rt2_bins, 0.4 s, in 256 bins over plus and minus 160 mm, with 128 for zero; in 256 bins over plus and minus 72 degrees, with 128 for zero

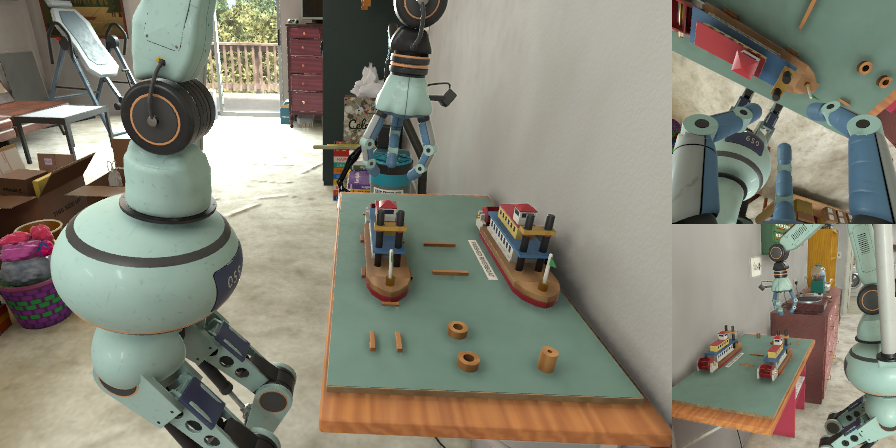R 341 11 236, -8 1 -100, 5 -100 -1, 55, tips 0 -35 147, 31 18 146, -30 18 147. Base. Camera 316 -703 451, -9 90 -42, 99 11 1

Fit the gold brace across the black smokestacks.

0 128 128 136 128 128 128 156 128 128 128 128 128 128 128 128 128 128 128 128
